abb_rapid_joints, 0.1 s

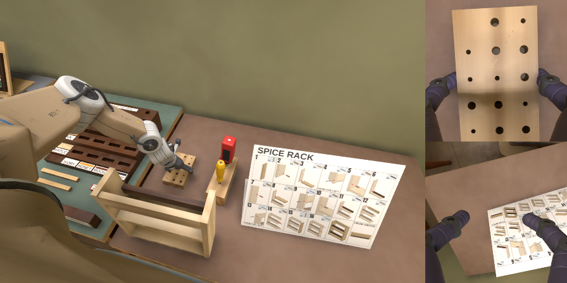R joints 136 37 -119 123 -71 30 82, 325 -261 415, 0 0 -100, 0 100 0, 62, tips 0 -40 146, 0 39 146. L joints 65 43 -123 75 -22 -22 -136, 429 412 27, 36 9 -93, 24 -97 0, 82, tips 0 51 146, 0 -48 146. Torso joints 650. Base. Camera 84 41 738, 57 35 -74, 52 -86 0
T_ROB_R: MoveAbsJ [136.2,36.5,-118.5,123.0,-71.4,30.5,82.4], vmax, fine, tool0;
T_ROB_R: g_MoveTo 62.2;
T_ROB_R: Set_thumb [0.0,-39.6,146.2];
T_ROB_R: Set_index [0.0,39.3,146.3];
T_ROB_L: MoveAbsJ [65.3,43.3,-123.1,74.6,-21.6,-21.9,-135.6], vmax, fine, tool0;
T_ROB_L: g_MoveTo 82.3;
T_ROB_L: Set_thumb [0.0,51.1,145.8];
T_ROB_L: Set_index [0.0,-47.8,146.3];
Set_torso [650.0];
Set_base [0.0,0.0,0.0];

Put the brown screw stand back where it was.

T_ROB_R: MoveAbsJ [136.2,36.6,-118.5,123.0,-71.4,30.5,82.4], vmax, fine, tool0;
T_ROB_R: g_MoveTo 62.0;
T_ROB_R: Set_index [0.0,40.0,146.1];
T_ROB_L: MoveAbsJ [67.4,45.0,-122.9,77.9,-23.4,-23.0,-135.2], vmax, fine, tool0;
T_ROB_L: g_MoveTo 67.7;
T_ROB_L: Set_thumb [0.0,4.1,134.1];
T_ROB_L: Set_index [0.0,16.5,119.4];
Set_base [0.1,0.0,0.0];
